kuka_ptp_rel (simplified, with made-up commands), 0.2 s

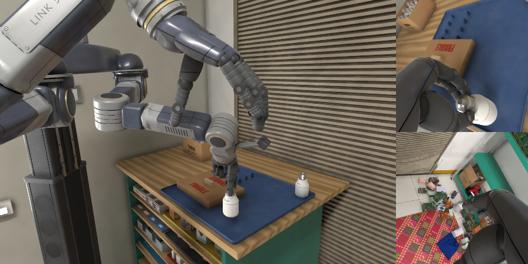R joints 67 94 -48 94 80 -98 23, 482 -345 435, 0 0 -100, 100 0 0, 96, tips 15 -12 123, 21 106 124, 4 106 125, -13 107 122, -28 104 102. L joints -70 82 95 61 -121 -90 105, 468 11 148, 0 0 -100, 7 -100 0, 19, tips 15 -31 124, 24 -64 126, 6 -65 125, -10 -40 59, -21 -39 53. Torso joints 670. Base. Camera 539 -701 510, -22 94 -25, 98 21 -4

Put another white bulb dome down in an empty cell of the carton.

R: PTP_REL {A1 -0.06, A2 0.05, A3 -0.01, A4 -0.03, A5 -0.01, A6 -0.01, A7 0.04}
L: PTP_REL {A1 -1.72, A2 4.09, A3 -2.69, A4 5.77, A5 -2.53, A6 -1.10, A7 -6.08}
L: GRIP(4.2)
L: SET_ring({ring_x 0.1, ring_y -0.8, ring_z -1.6})
L: SET_little({little_x -0.2, little_y -0.6, little_z -1.5})
